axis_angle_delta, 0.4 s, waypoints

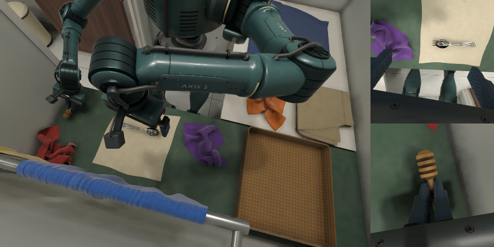R 462 -346 819, 36 -30 -88, 10 -93 36, 7. L 472 93 1127, 0 0 -100, 0 -100 0, 110. Base. Camera 577 235 1530, -34 -11 -93, -41 91 5

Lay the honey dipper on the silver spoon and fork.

right position: -0.8 2.7 2.6; rotation: 0.01 0.00 1.00 7.8; gripper: 0.1
base: 0.0 0.0 0.0
